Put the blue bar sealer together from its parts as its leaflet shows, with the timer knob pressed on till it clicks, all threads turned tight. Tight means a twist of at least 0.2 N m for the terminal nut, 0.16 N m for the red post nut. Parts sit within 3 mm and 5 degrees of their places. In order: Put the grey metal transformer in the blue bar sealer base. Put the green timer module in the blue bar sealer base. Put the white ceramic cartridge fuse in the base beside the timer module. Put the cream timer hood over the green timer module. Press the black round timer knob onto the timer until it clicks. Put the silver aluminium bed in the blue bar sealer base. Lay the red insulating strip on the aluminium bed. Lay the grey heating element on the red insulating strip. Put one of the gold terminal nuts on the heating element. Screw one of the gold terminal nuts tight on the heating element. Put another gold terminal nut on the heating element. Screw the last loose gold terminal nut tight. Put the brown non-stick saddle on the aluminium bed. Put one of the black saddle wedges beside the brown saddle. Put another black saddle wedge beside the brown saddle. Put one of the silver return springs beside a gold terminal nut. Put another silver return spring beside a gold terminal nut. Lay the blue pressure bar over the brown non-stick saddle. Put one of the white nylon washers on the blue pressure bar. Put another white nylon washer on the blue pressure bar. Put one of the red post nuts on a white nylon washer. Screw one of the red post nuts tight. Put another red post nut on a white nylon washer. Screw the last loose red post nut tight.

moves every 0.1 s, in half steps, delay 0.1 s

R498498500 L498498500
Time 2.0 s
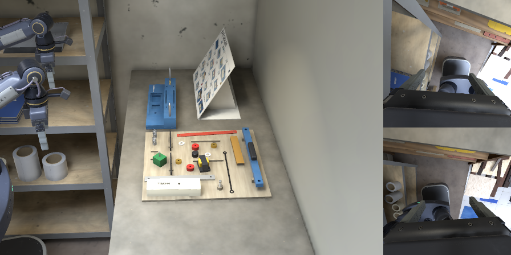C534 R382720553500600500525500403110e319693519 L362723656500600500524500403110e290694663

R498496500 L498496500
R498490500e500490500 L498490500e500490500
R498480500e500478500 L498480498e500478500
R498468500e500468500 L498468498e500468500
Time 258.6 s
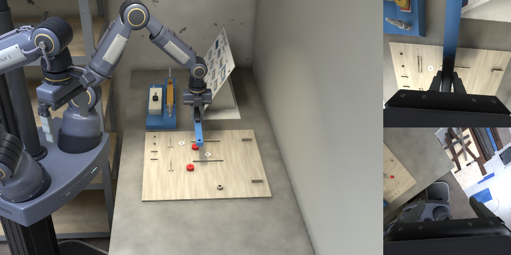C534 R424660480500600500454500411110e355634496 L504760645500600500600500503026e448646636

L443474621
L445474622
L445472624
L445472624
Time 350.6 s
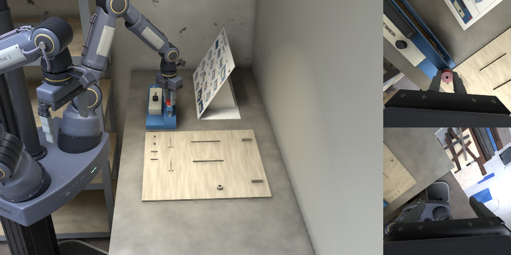C534 R424660480500600500454500411110e355633496 L477756667499600500567501425027e430640644

L494506502498616500500
L492506503498616500500
L492506503498616502500
L492506503498618502500
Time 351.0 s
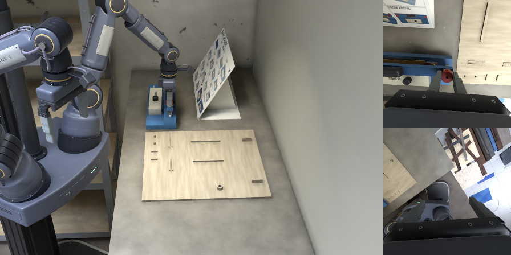C534 R424660480500600500454500411110e355633496 L477757667500600500489500401027e429640645

L492506503498616500500
L494506504498616500500e495506514
L494506504498616502500
L494506504498616502500
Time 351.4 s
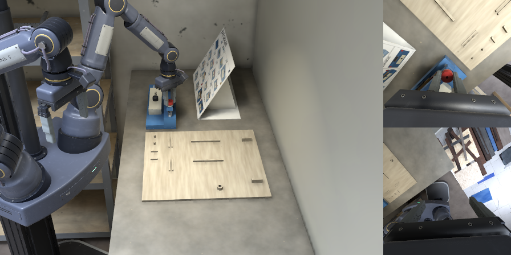C534 R424660480500600500454500411110e355633496 L477757667500600500418499442027e428640647

L494506504498614500500
L494506504498614500500
L494506504500618500500
L494506504500618500500
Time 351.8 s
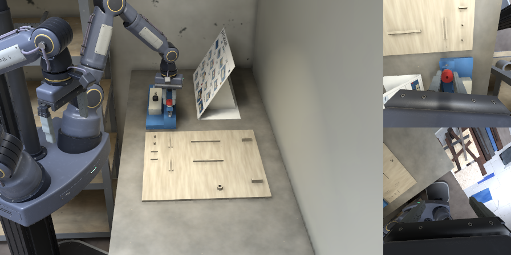C534 R424660480500600500454500411110e355633496 L477757667499600499402499522027e427641648

L496506504498610500510
L496506504498582500500
L496506504500552500500
L496506504500524500500
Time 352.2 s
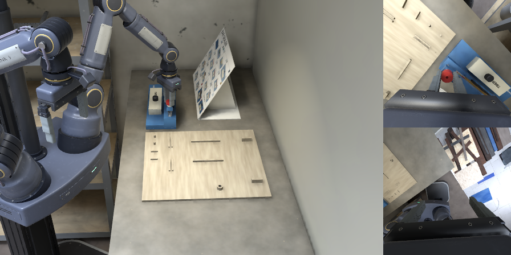C534 R424660480500600500454500411110e355633496 L477757667499600499444500583027e427641649

hold
hold
hold
hold
hold
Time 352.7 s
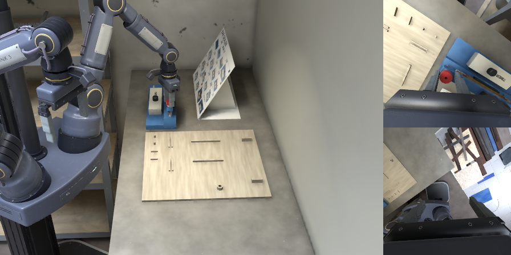C534 R424660480500600500454500411110e355633496 L476758667499600500453500588037e427641650

L498498500502452500500
L498496498502404500500
L498496498502384500500
L498496498500382500500
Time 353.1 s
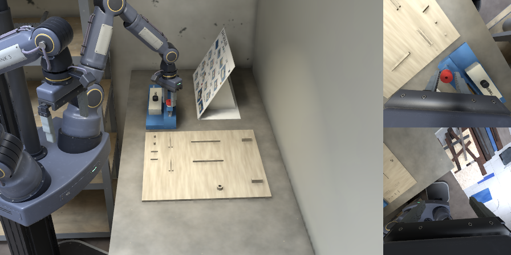C534 R424660480500600500454500411110e355633496 L476757667499600500420499560037e427641649

L498498500500380498500
L498498500502380498500
L498496498502382500500
L498496498500380500500
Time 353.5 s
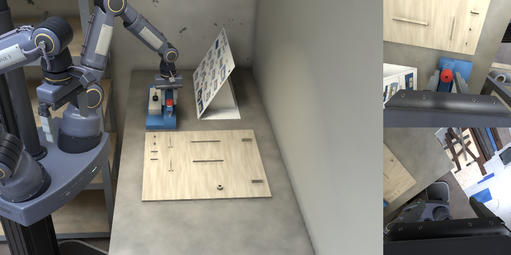C534 R424660480500600500454500411110e355633496 L476757667500600500403500477037e428640647

L498496500500382500500
L498498500500382500500
L498498500500384500500
L498500500500382500500e500500500
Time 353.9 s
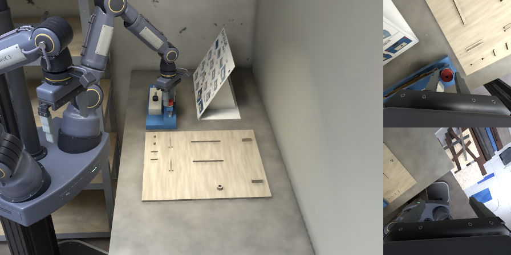C534 R424660480500600500454500411110e355633496 L476757667500600500455500411037e429640645

L498498500500382500500
L498498500500384500500
L498498498500380500500
L498500498500382500500
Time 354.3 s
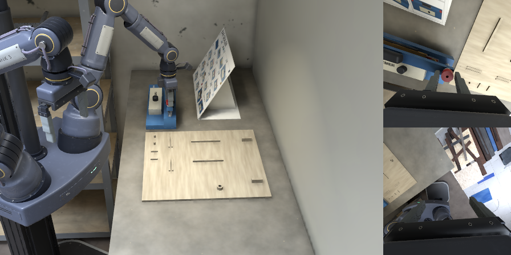C534 R424660480500600500454500411110e355634496 L477756667500600500539500408037e429640645

L498500500500384500500
L498498500500382500500
L498498500500380500500
L498498500500384500500
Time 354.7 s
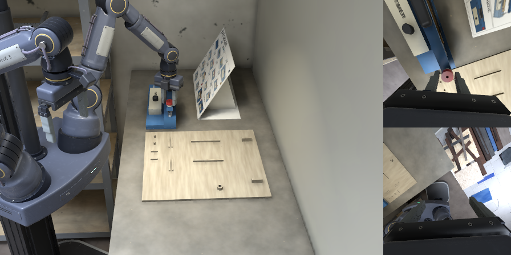C534 R424660480500600500454500411110e355634496 L477757667500600500596500470037e430640643

L498498500500382500500
L498498500500382500500
L498500500500382500500
L498500500502382500500
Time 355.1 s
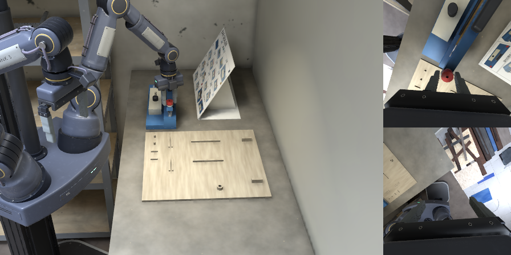C534 R424660480500600500454500411110e355634496 L477757667500600500584501554037e431639642

L498498500502384500500
L496498498500380500500
L496498500500382498500e502498498
L498500500500388498479
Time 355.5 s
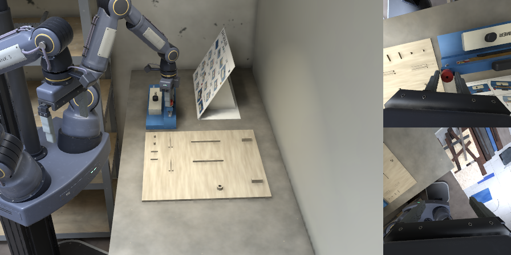C534 R424660480500600500454500411110e355634496 L477757667500600500514500599037e433639640

L498500500500416500500
L498498498500452500500
L498498500500478500500
hold
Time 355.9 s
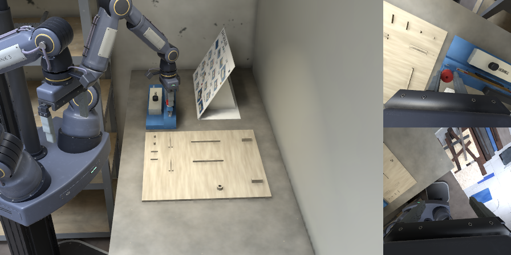C534 R424660480500600500454500411110e355633496 L477757667500600500462500593029e433639639

L498498500500498500500
hold
hold
hold
L498498500500548500500
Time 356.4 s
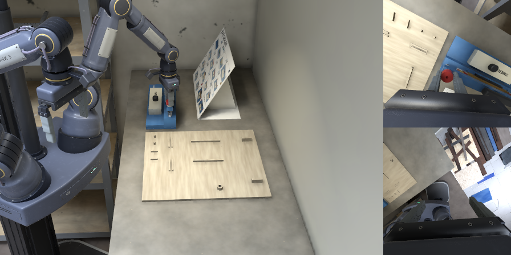C534 R424660480500600500454500411110e355633496 L477757667500600500461500592028e434639639

L498498500500596500500
L498498500500618500500
L498498500500616500500
L498498498500618500500
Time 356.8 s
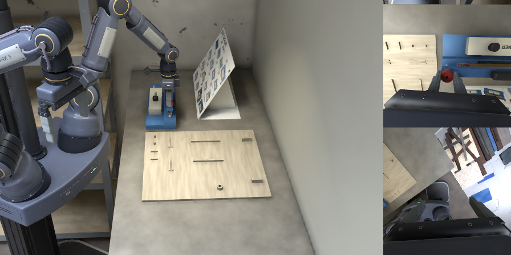C534 R424660480500600500454500411110e355633496 L477757667500600500515500599028e433639640

L498498498500618500500
L496498498500620500500
L496498498500618500500
L496498498500618500500
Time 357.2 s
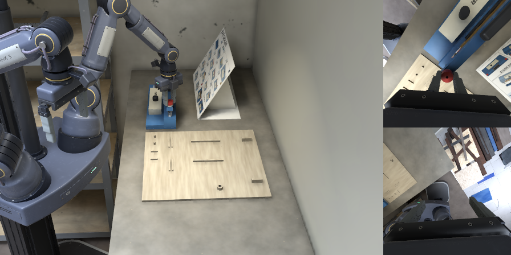C534 R424660480500600500454500411110e355633496 L477757667500600500585500552028e432639642

L496498498500618500500
L496498498500618500500
L496498498500618500500
L496498498500618500500
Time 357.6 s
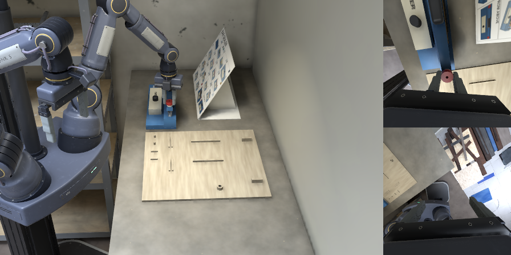C534 R424660480500600500454500411110e355633496 L477757667500600500595500469028e431639643

L496498498500616500500
L496498498500616500500
L496498498500618500500
L496498498500618500500
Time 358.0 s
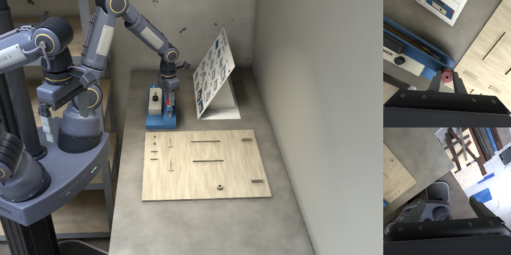C534 R424660480500600500454500411110e355633496 L477757667500600500538500408028e430639644

L496498498500618500500
L496498498500618500500
L496496500500618502500
L496496500500616500500e491502511
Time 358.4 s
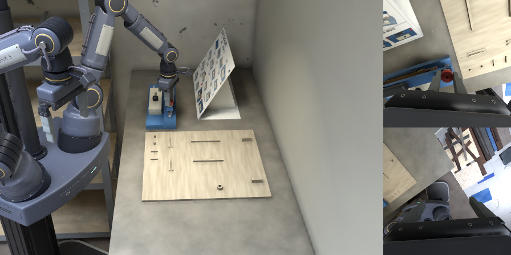C534 R424660480500600500454500411110e355633496 L477757667500600500454500411028e429640645

L496496500500618500500
L496496500500618500500
L496496500500618500500
L496496500500620500500
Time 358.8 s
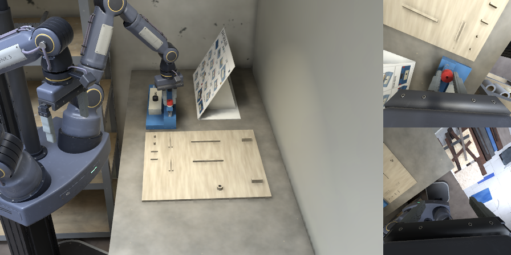C534 R424660480500600500454500411110e355633496 L477757667500600500403500477028e428640647

L496496500500618500500
L496496500500618500500
L496496500500614500510
L496496500500582500508
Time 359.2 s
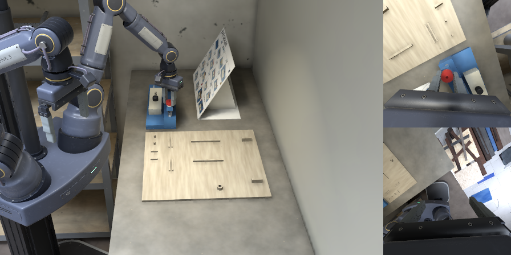C534 R424660480500600500454500411110e355633496 L477757667500600500420500560028e427641649

L496496500500550500500
L498496500500522500500
hold
hold
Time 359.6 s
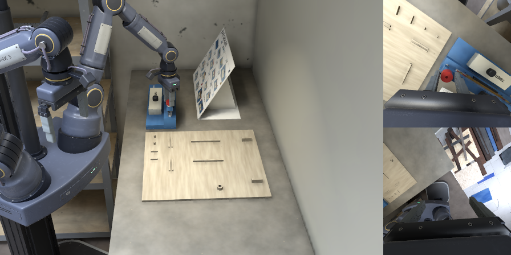C534 R424660480500600500454500411110e355633496 L476756667500600500452500588036e426641649

hold
hold
hold
L498500498500452500500
L498500498500404500500
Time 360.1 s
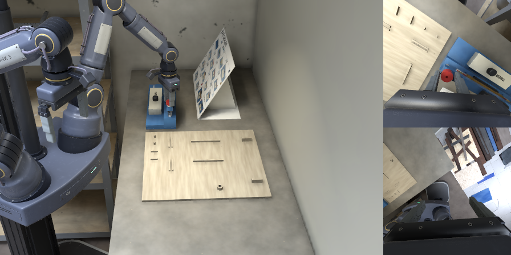C534 R424660480500600500454500411110e355633496 L477757667500600500449500586036e426641649

L496500500500382500500
L496498500502382500500
L498498500502384500500
L498498500500384498500
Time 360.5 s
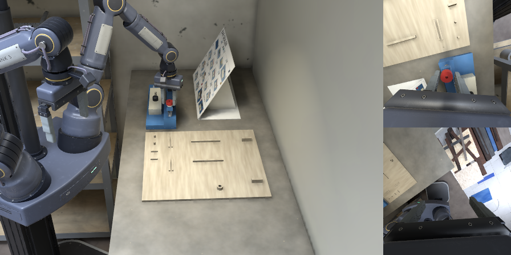C534 R424660480500600500454500411110e355633496 L476757667500600500402500519036e427640648

L498498500500384498500
L498498500500382500500
L498500500500384500500
L498500500500384500500e502502500
